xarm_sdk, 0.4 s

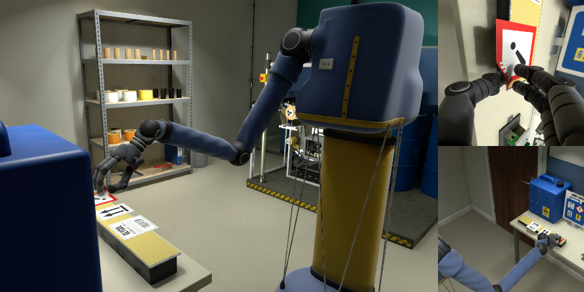R 951 -423 68, 72 -4 -69, 69 -3 72, 7, tips 0 -16 177, 15 14 178, -15 13 178. Base. Camera 1397 572 482, -69 -68 -25, -71 71 1
arm.set_servo_cartesian([951.1, -423.4, 67.5, 133.6, 0.0, 87.1])
arm.set_gripper_position(41)
arm.move_thumb(0.0, -16.2, 176.9)
arm.move_index(15.2, 14.0, 178.1)
arm.move_middle(-15.2, 13.2, 178.2)
base.move(0.0, 0.0, 0.0)

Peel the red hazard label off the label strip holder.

arm.set_servo_cartesian([951.9, -423.9, 68.6, 136.7, 0.0, 87.1])
arm.set_gripper_position(0)
arm.move_thumb(0.0, -11.9, 176.1)
arm.move_index(15.2, 10.7, 177.8)
arm.move_middle(-15.2, 9.1, 177.9)
base.move(-0.1, 0.0, 0.0)
